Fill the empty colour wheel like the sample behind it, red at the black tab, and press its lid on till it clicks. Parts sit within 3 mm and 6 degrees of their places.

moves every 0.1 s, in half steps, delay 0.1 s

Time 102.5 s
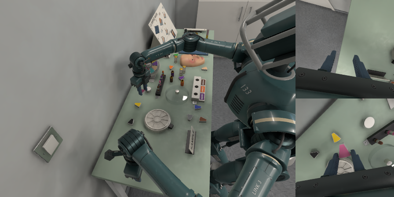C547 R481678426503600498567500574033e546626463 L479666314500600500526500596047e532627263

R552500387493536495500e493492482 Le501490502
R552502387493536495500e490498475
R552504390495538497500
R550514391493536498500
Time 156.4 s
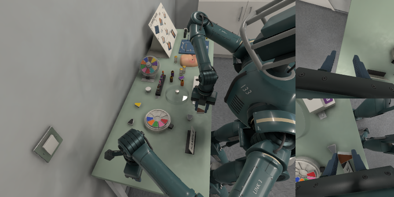C547 R552683397499600500592501460037e553602466 L479666314500600500526500596047e533625263

R389480513502506506500
R382494514504508507500e488508489
R381500515504508507500e483508480
R381502515504508507500
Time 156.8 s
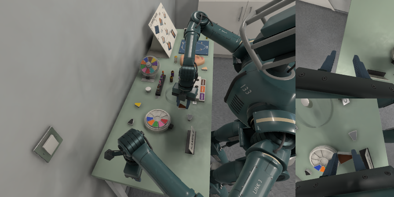C547 R528677399496600502589504455037e554602468 L479666314500600500526500596047e533625263

R379504517505508509500
R381508515505508509500
R386518513504508507500
R404540512504506505500
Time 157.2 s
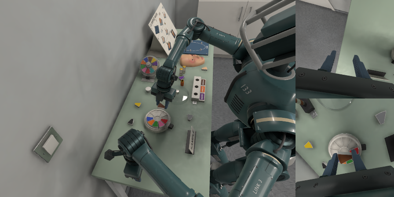C547 R501678402492600504586509450037e549607461 L479666314500600500526500596047e533625263

R430558509504504505500
R463560505
R488552502
R499530498
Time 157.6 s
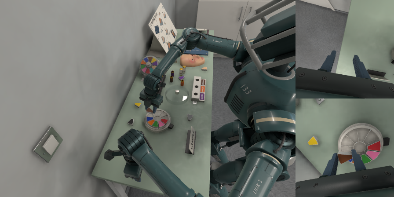C547 R489690404490599506584512447037e543616454 L479666314500600500526500596047e533625263

hold
hold
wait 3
R501504502500502500500
R501510502
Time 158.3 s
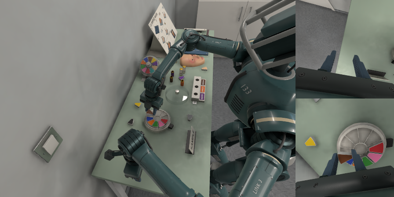C547 R489692404490599506584512447037e543618454 L479666314500600500526500596047e533625263

R501512502
R500510500
R500510500
R500512500
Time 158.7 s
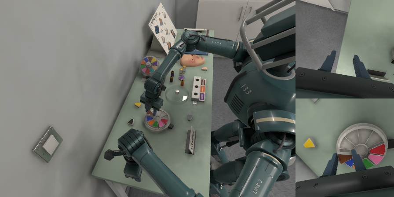C547 R489694404490599506584512447037e543619454 L479666314500600500526500596047e533625263

R500512500
R500510500
R502506499
R505502496499502498500
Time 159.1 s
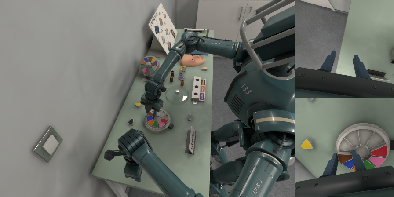C547 R489697404490599506584512447037e543620454 L479666314500600500526500596047e533625263

R503502497495502494500
R500504500493500488500
R500506500491500486500
R500506500491500489500
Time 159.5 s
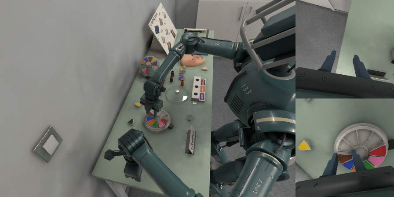C547 R489697404495600503584506446037e542622454 L479666314500600500526500596047e533625263

hold
hold
R500502500500500500511
hold
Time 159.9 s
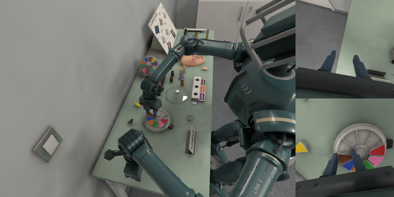C547 R489698404500600499584500446037e542624454 L479666314500600500526500596047e533625263

hold
hold
hold
hold
R498500501
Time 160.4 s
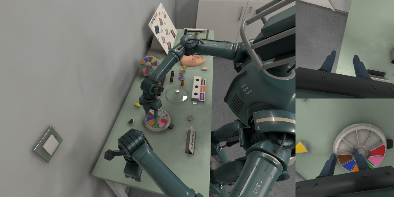C547 R489698404500600499584499446048e542624454 L479666314500600500526500596047e533625263

hold
hold
R500480500
R498460501
R492436506502498499500
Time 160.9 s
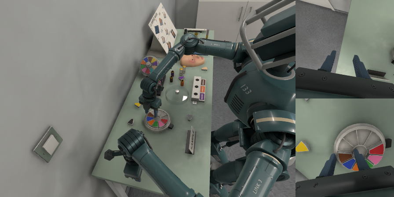C547 R489695404500600499584500446048e542623455 L479666314500600500526500596047e533625263

R484426518502496499500e507460499
R462434542500492500500
R444454564502486499500
R433482576502484499500
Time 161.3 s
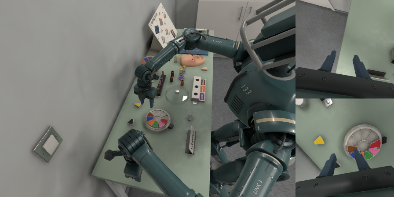C547 R483681410500600499587500450048e543616455 L479666314500600500526500596047e533625263

R430504578503484500500
R441528567503486500500
R455546552501488502500
R476552528501492502500
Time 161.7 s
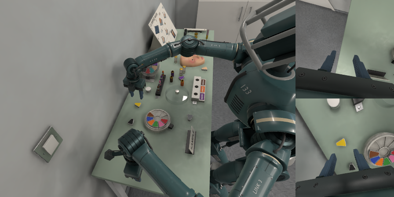C547 R469684426501600500592499460048e541623449 L479666314500600500526500596047e533625263

R492544509
R498526501
hold
hold
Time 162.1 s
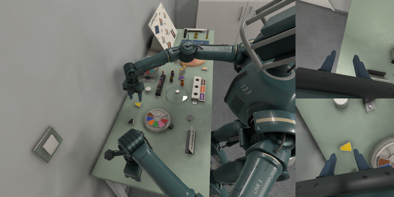C547 R467691428500600500593500462048e540629446 L479666314500600500526500596047e533625263

hold
R502522496
R505546493
R505556493
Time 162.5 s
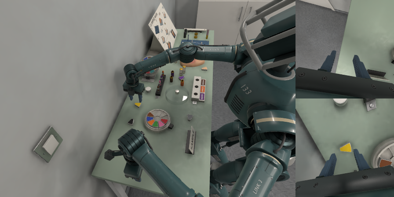C547 R468695428500600500592500462048e540630446 L479666314500600500526500596047e533625263

R502550496
R499530498
R500512500
hold
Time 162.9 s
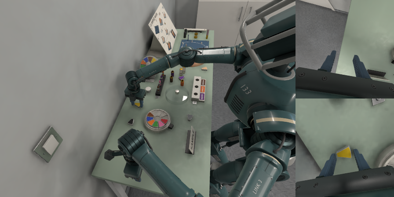C547 R468703427500600500592500462048e539635445 L479666314500600500526500596047e533625263

hold
hold
R498500501500500500485
hold
hold
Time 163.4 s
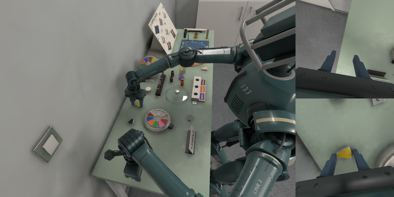C547 R468703427500600500592500462042e540635445 L479666314500600500526500596047e533625263

hold
hold
R502500499500500500493
R502500499500500500504
hold
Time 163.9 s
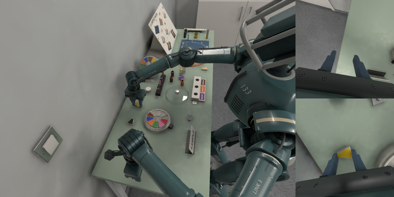C547 R468703427500600500593500462037e540635445 L479666314500600500526500596047e533625263

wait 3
R498478501
R500454500
R506426495
R514410489500492500500
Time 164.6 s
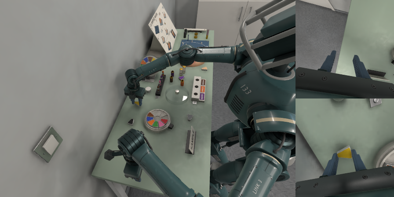C547 R468698427500600500592500462037e540632447 L479666314500600500526500596047e533625263

R523418484499462498500
R531440477499432496500
R532460476499418493500
R534474475502412493500
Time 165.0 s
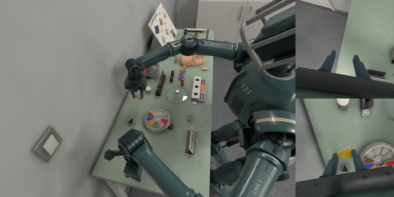C547 R473681424500600500599500489037e542622452 L479666314500600500526500596047e533625263

R534486475501412494500
R534494475501412494500e505486509
R534498475503410495500
R534500475505412496500
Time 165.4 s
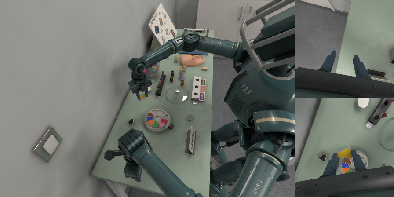C547 R480678418504600503584496554037e543618455 L479666314500600500526500596047e533625263

R535504474505410496500
R534506475503410497500
R532510476504412499500
R531518477504414499500
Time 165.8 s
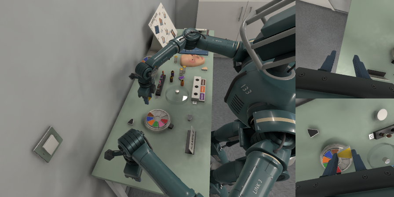C547 R488678413501600508531492595037e544617457 L479666314500600500526500596047e533625263

R528534477504418499500
R522548482504430499500
R514552489503458500500
R505548496500484500500
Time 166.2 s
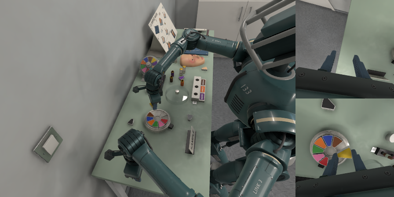C547 R494685408496599511470488595037e544620459 L479666314500600500526500596047e533625263

R500528500
R500510500
hold
hold
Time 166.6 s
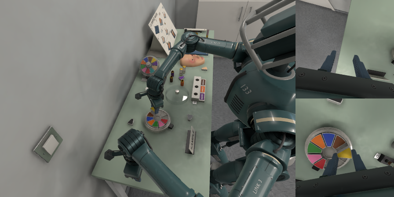C547 R494692408495599511464488592037e544623459 L479666314500600500526500596047e533625263

hold
R498502501502500499500
R498506501
R500510500
R499512498
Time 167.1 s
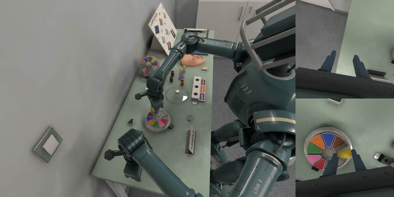C547 R494693408495599511464488592037e544624459 L479666314500600500526500596047e533625263

R500512500
R500510500e498496494
R500510500e498496494
R499510498e500504500
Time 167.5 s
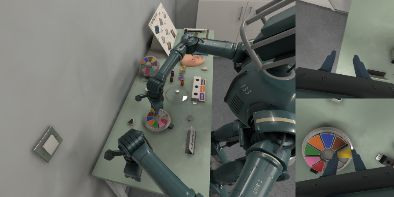C547 R494695408495599511464488592037e543624458 L479666314500600500526500596047e533625263

R502506496
R502502496
R502504496493500498500
R500506500486500496500
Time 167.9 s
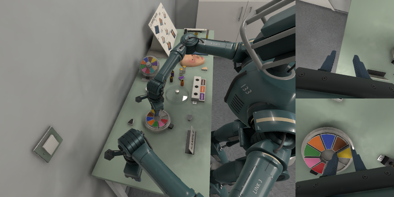C547 R494697407495599511464488592037e543625458 L479666314500600500526500596047e533625263

R500506503485500494500
R501506502488500495500
R501504502493500495500
hold
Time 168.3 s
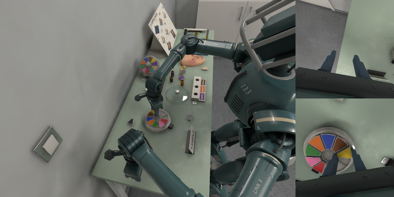C547 R494698407499600501463498593037e544627461 L479666314500600500526500596047e533625263

R501500502500500500500
hold
hold
R503500500500500500511
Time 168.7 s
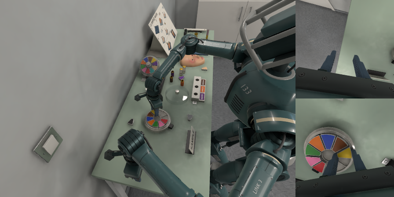C547 R494698407499600500463500593037e545628462 L479666314500600500526500596047e533625263

hold
R500500500
hold
hold
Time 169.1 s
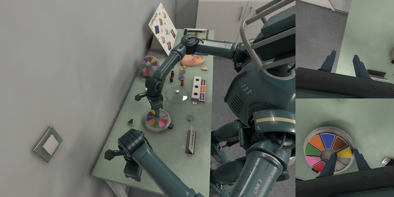C547 R494698407499600500463500593048e545628462 L479666314500600500526500596047e533625263

hold
R500478500
R501452502502502499500
R511428520502506499500
R524420542500514500500
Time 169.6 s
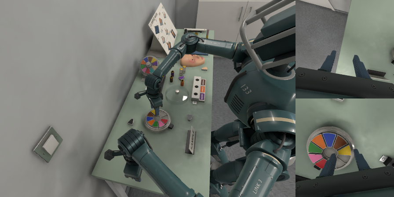C547 R495693407500600500464500593048e545625462 L479666314500600500526500596047e533625263

R544438572500530500500
R559466594499548498500
R565488604499560498500
R568498607500564500500e584488586
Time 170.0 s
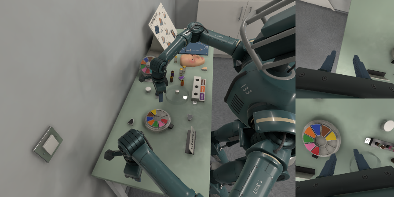C547 R504680422499600500486500599048e555618477 L479666314500600500526500596047e533625263

R566500606502566499500e589492577
R568500607500568497500e594502570
R568502607499566498500e602508564
R568500607500566500500e604512554
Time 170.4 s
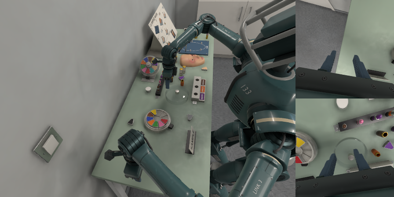C547 R518679446500600500535500594048e575617495 L479666314500600500526500596047e533625263

R568500607500566497500e608516546
R564500606500562497500e603518534
R563506601502552499500
R558512592502540499500
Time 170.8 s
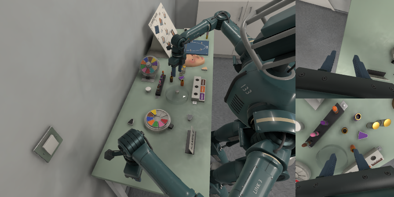C547 R533679470500600500576500565048e599620506 L479666314500600500526500596047e533625263

R541524565502524499500
R521532535500510500500
R509522514
hold
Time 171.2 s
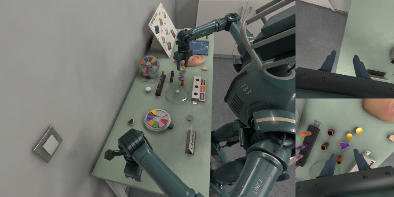C547 R542684485500600500588500548048e614625508 L479666314500600500526500596047e533625263

R500500500
hold
R500502500
R499520498
R497542500
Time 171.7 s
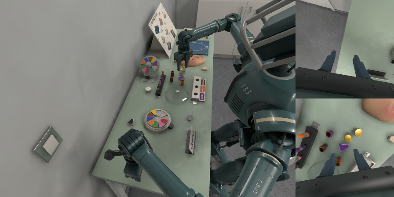C547 R542685485500600500588500548048e614626508 L479666314500600500526500596047e533625263

R497558500
R497564500
R499558498
R500546500
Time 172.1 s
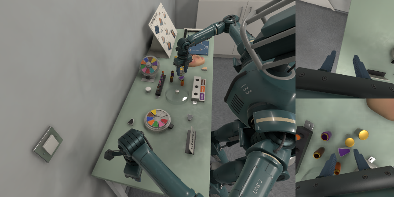C547 R542697485500600500588500548048e612628508 L479666314500600500526500596047e533625263

R500528500
R500510500
hold
R500500500
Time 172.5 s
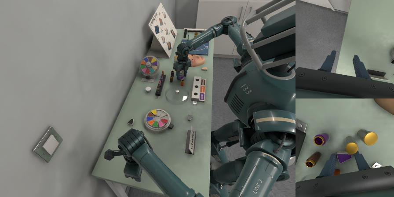C547 R542703485500600500588500548048e611629508 L479666314500600500526500596047e533625263

R500500500502500499485
hold
hold
hold
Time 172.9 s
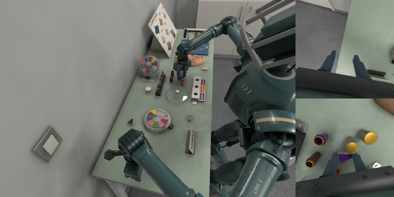C547 R542703485501600501588499548037e610629508 L479666314500600500526500596047e533625263

hold
R500500500500500500493
R500500500500500500504
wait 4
R500478500
R499454498e507486499
R495428491e504476499
R489410480500504500500
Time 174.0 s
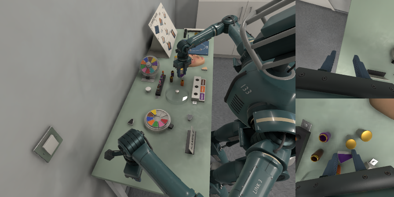C547 R542697485501600501588499548037e611628508 L479666314500600500526500596047e533625263

R474410456498518501500
R463426432498536501500
R454454416500560503500
R452480410498580504500
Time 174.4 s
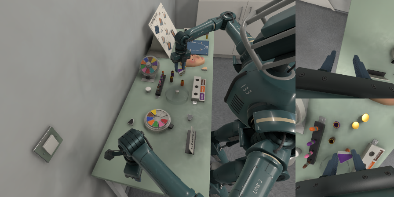C547 R535679473499600501596500529037e605622507 L479666314500600500526500596047e533625263

R451494409498588504500e419470474
R452500410499590506500e414472465
R452500413501590504500e414476459
R452500413501590504500e417474452
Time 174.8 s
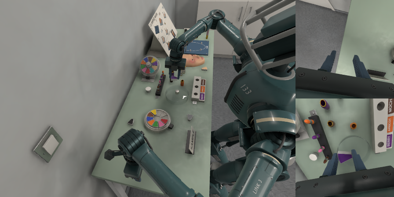C547 R525677453497600502593504464037e587616501 L479666314500600500526500596047e533625263

R453500412502590506500e415474441
R454498413504588505500e417480434
R453498414503588503500e421482426
R453502412503590503500e423484416
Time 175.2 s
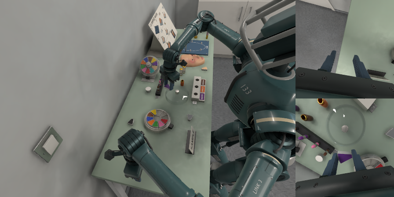C547 R514677434497600507550508414037e568610488 L479666314500600500526500596047e533625263

R453506412504590502500e428492409
R453514412504582502500e435502406
R459536422504562502500e446516415
R470556439501540502500
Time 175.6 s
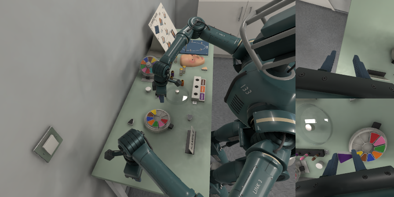C547 R504680414502599511489511401037e551609467 L479666314500600500526500596047e533625263

R482562466498520501500
R494552489
R500528500500500500500
R501508502
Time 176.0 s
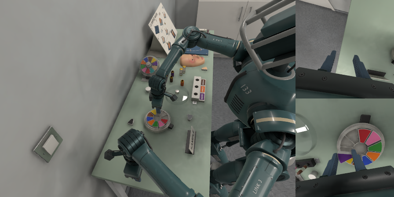C547 R501692407503599510476511404037e545615458 L479666314500600500526500596047e533625263

hold
hold
hold
R498504501
R496510501501498502500
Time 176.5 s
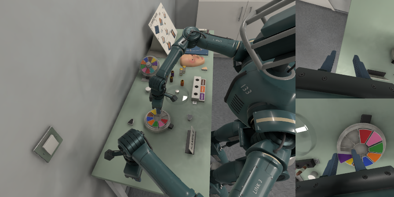C547 R501692407503599511476511404037e545616458 L479666314500600500526500596047e533625263

R497512500
R500510500
R500510500
R500510500
